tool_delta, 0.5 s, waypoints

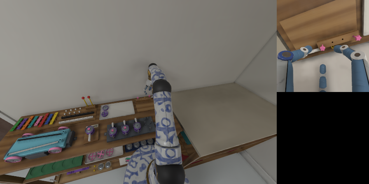R 111 591 671, -2 100 -2, -82 0 57, 63, tips 0 -39 147, 34 20 147, -34 20 147. Base. Camera 1486, 0 66 75, 100 0 0

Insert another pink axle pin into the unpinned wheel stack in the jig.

R498501502500499500499t500500500i500500500m500500500 B500500500
